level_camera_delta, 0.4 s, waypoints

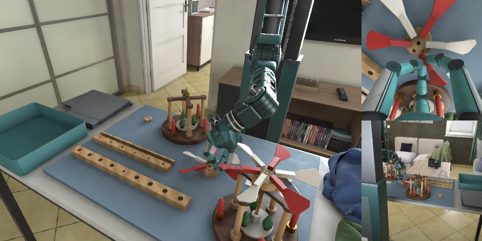R 121 500 562, -9 100 2, 98 9 -15, 4, tips 0 -5 150, 17 10 152, -5 3 151. Base. Camera 566, 0 52 86, 100 -1 0

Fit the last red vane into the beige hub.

R500504500500500500534t500528479i461478466m535480464 B500500500
